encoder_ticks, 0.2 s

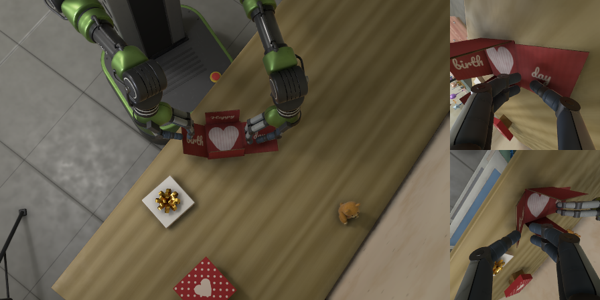R joints -6 -10 114 -15 -95 -58, 470 -162 93, 45 38 -81, 26 81 52, 14, tips 0 -16 145, 12 15 146, -12 15 147. L joints -15 16 72 -2 -72 -101, 567 3 27, -7 -60 -79, 51 66 -55, 14, tips 0 17 146, 12 -15 146, -12 -15 146. Torso joints 698. Base. Camera 820 -270 1281, -21 14 -97, 54 84 1
1978,1930,3350,1881,968,1388,14,0,-16,145,12,15,146,-12,15,147,1872,2236,2864,2023,1228,903,14,0,17,146,12,-15,146,-12,-15,146,698,0,0,2048

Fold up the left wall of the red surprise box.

1911,1980,3343,1879,910,1437,8,0,-10,144,12,16,147,-12,16,147,1872,2236,2856,2024,1231,903,23,0,25,148,12,-15,147,-12,-15,147,697,0,0,2048
